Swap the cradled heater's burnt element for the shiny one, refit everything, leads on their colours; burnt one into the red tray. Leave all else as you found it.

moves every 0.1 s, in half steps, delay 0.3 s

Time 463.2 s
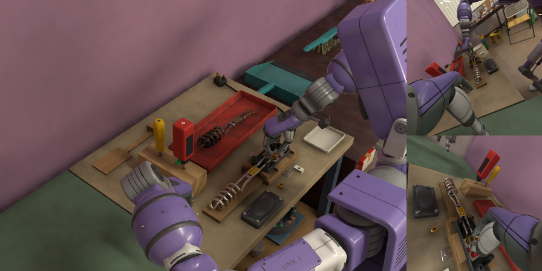C540 R557756539500600500400500499001t513537623i516559624m507545562r490543556e642674566 L491736457500600501451500413066t515508624i516398625m506457574r490460566e514698376

R497500499498448501500i500501500e510552515
R498500501498446501500e510572518
R500500500501432502500e500584517
R502500499501418502500t500501499i500499499
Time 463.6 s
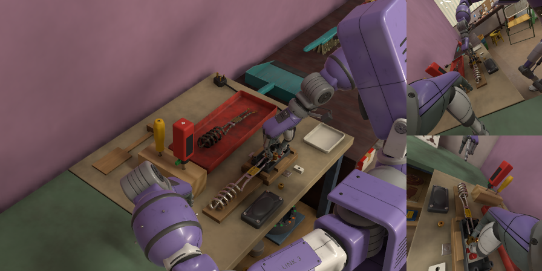C540 R557756538501600501405501469004t512534624i516561624m507545562r490543556e643675567 L491736457500600501451500413066t515508624i516398625m506457574r490460566e514699376

R500500500500408500500
R499498498500402500500
R500500500498400501500i500498500e421518491
R500500500501400502500i500497500
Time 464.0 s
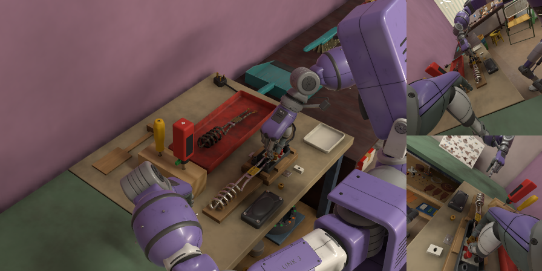C540 R557756538500600500431500428004t513534624i516562625m507545562r490543556e642691570 L491736457500600501451500413066t515508624i516398625m506457574r490460566e514698376

R500500500501400502500e410504479
R501502502502398499500
R501502502502400499500i501497499e418490469
R501502502503400501500i501496499
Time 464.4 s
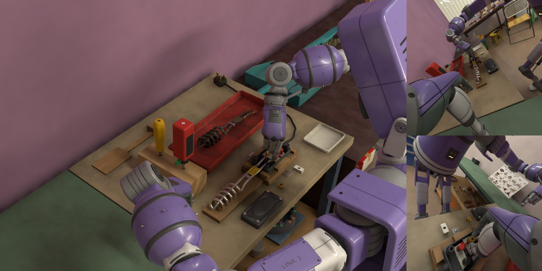C540 R557756538499600500497500400004t513534623i515562624m507545562r490543556e625696568 L491736457500600501451500413066t515508624i516398625m506457574r490460566e514698376

R501500502503398501500e436486467
R502502503502400499500i501496499
R501502504502402499500i501495499e459474472
R500502500501404502500e466462475
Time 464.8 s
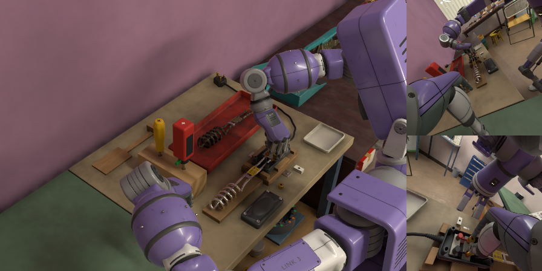C540 R556756538499600500566500425004t513534623i516562624m507545562r490543556e608695561 L491736457500600501451500413066t515508624i516398625m506457574r490460566e514699376

R499500498501432502500
R499500498500472500500t500501500
R498502501i500495498
R498500501500500500500
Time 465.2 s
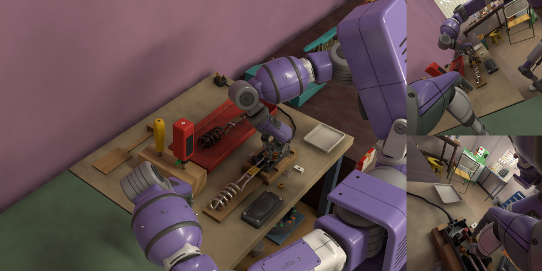C540 R557756538500600500599500489004t513534623i516561625m507545562r490543556e599690555 L491736457500600500451500413066t515508624i516398625m506457574r490460566e514699376

Rt500502500
Rt502498501i500499500m499499508r500498507
R498500501500504500500t502502500i500498500m499499511r500497510
R500500500500506500500t503507498i501494498m500499507r500498506
